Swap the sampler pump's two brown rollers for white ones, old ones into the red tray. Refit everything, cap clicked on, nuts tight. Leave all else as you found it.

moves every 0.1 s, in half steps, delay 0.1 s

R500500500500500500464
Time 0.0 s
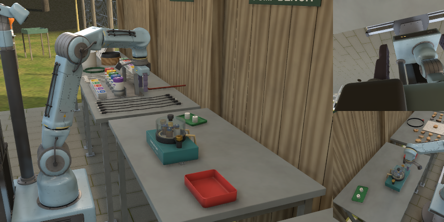C519 R471597613500600500532500405072e417545551

R506506505500510500500
R514516516500526500500
R525528526500546500500
R536538536500564500500
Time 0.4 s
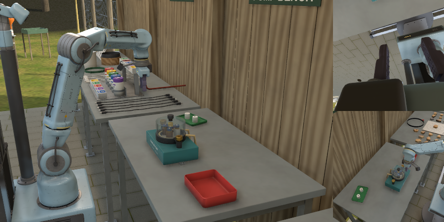C519 R473600615500600500519500402040e419545552

R541542543500572500500
R542546546500576500500
R542546546500578500500
R544548547500580500500
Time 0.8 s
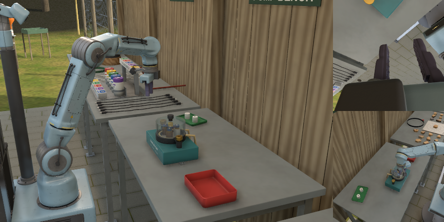C519 R482609624500600500465500406036e429550560

R544546547501578498500
R539544542501576498500
R534536535500564500500
R525526526500544500500
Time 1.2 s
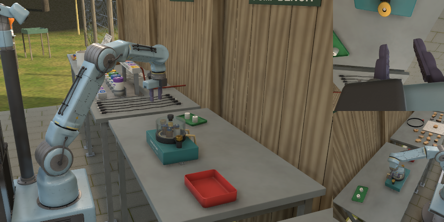C519 R491619634500600500420500440036e437557571

R515514514501526498500
hold
R500500500
hold
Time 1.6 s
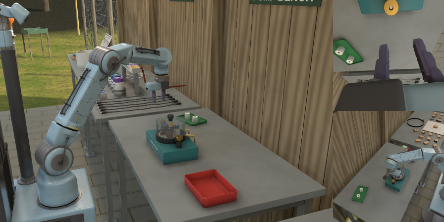C519 R494622636500600500411500454036e440561575

hold
R503506495502514501500
R505516489502534501500
R509528482500554500500
R510538476500574500500
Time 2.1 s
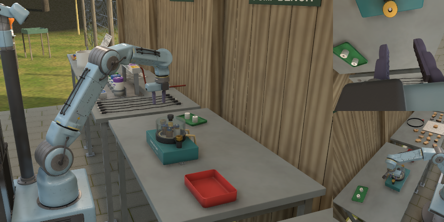C519 R494624635500600500406500465036e440560575

R513546470500586500500
R513550470500590500500e503500499
R513550475500580500500e504504500
R512548477500564500500
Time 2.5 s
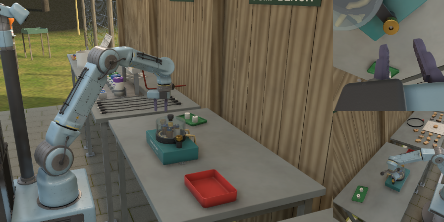C519 R497633630500600500403500525036e439560575

R505544489500538500500
R502542496500516500495
R498532499
R495514502500500500486
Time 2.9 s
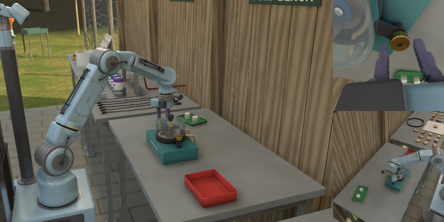C519 R498643627500600500416500555035e440562576

hold
R500500500500498500500
hold
hold
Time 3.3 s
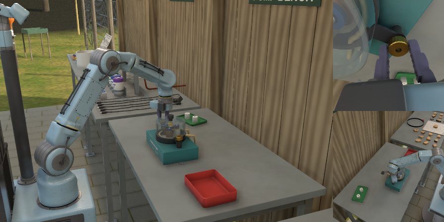C519 R498645627500600500416500555029e440562577

R500500500500500500490
hold
hold
R501500503500468500500
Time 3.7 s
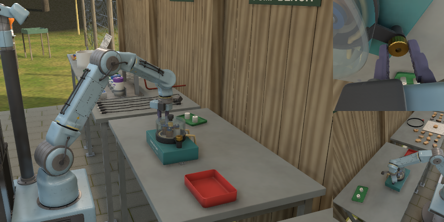C519 R498645627500600500416500554029e440562577

R503500508500434500500
R502500510500412500500
R501500512500398500500
R498500513500390500500
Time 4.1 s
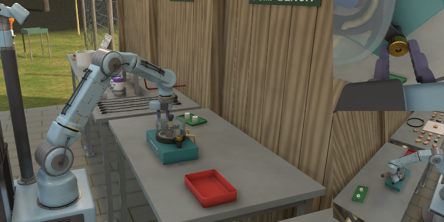C519 R498645628500600500401500516029e443563576

R496500513500386500500
R492500512500388500500e521506484
R490500511500388500500e522506482
R489500508500388500500
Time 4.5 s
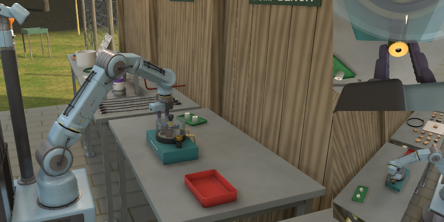C519 R497645631500600500423500437029e447564573

R488502505500386500500
R487502503500388500500
R487502500500388500500
R486502497500388500500
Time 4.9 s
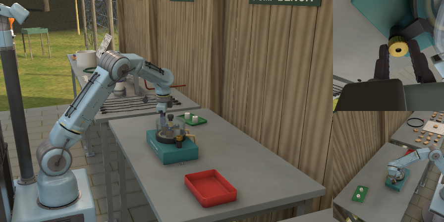C519 R495645632500600500496500400029e450565569

R487502496500388500500e519504476
R488502492497388501500
R491502491497390501500
R494502490500392500500
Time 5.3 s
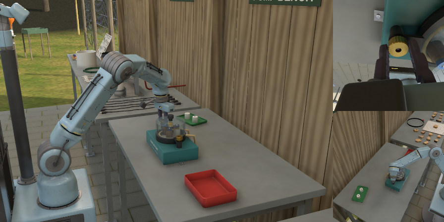C519 R492644631500600500572500430029e453565564

R496502489500394500500
R497502487500392500500e520508474
R501502489499396502500e522510473
R503502490499396502500e521512477
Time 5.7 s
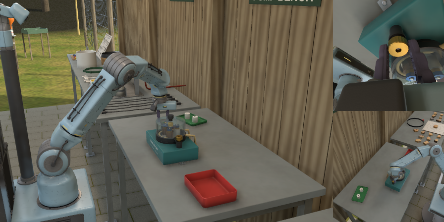C519 R491644628500600500600500504029e456566559

R504502491499396502500e520512479
R506502492499396502500e523516480
R507502495499398502500e529522479
R509502496501400503500e530524481
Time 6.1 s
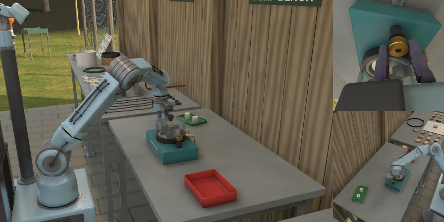C519 R492644626501600500568500573029e461569554

R508502497501406503500e524520487
R507502499499424502500
R504502500499446502510
R502502501499472502507
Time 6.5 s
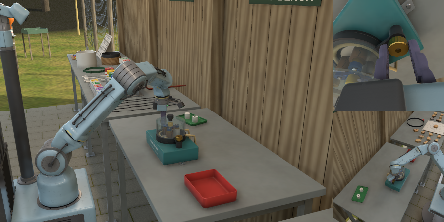C519 R494644625501600501507499600028e466572551

hold
R499502502
hold
hold
R496502498500532500500
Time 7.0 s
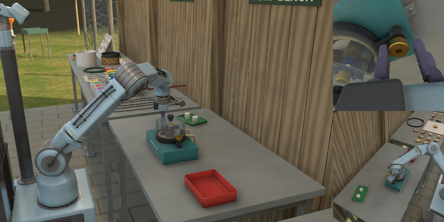C519 R495644625500600500494500600036e466573551

R491502496500564500500
R487502500500586500500e460466522
R487500503500598500500e450460533
R487496509501602498500e462472528
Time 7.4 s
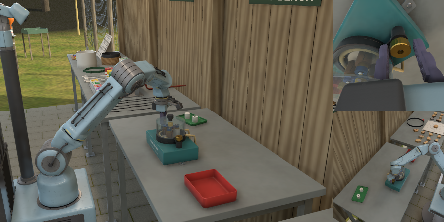C519 R493645625500600500534500594036e462569553

R491498509501602498500
R492500512500604500500
R493500514500604500500
R496500516500606500500
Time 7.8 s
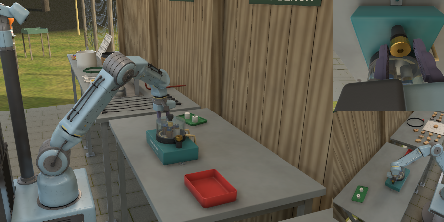C519 R491645627500600500590500544036e455565559

R498498517501608498500
R504500515501608498500
R506500514500608500500
R511500514500612500500e492504525
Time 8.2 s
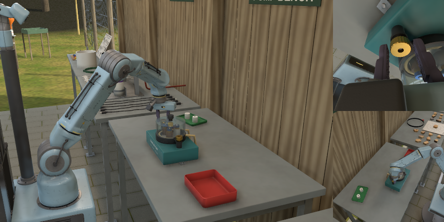C519 R490645630500600500594500465036e451563565

R512498513500612500500
R513500509500612500500
R515500505500612500500
R517500502500610500500
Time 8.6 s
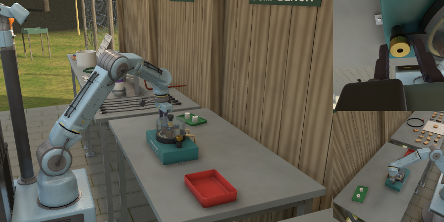C519 R493645633500600500536500407036e448564570

R517500497500610500500
R516500495500614500500
R515500492500614500500
R513498491500610500500
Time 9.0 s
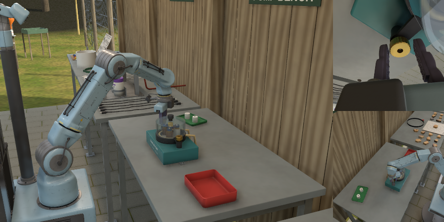C519 R496645632500600500454500411036e445564575

R511498487500612500500e489496508
R506500483500610500500
R504502482500610500500
R499500484500612500500
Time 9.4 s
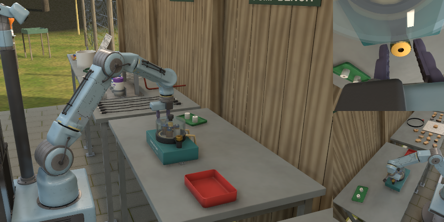C519 R499645630500600500403500475036e443563577

R496500485500602500500
R494500490500578500500
R493500496500548500485
R496500500500522500500
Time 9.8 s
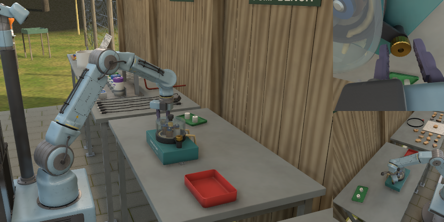C519 R498645627500600500411500546036e438562580

hold
hold
hold
hold
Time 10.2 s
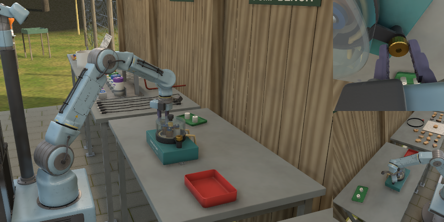C519 R497645627500600500416500555029e437562581

hold
hold
R503500504501468498500
R504500506501434498500
R504500511500410500500
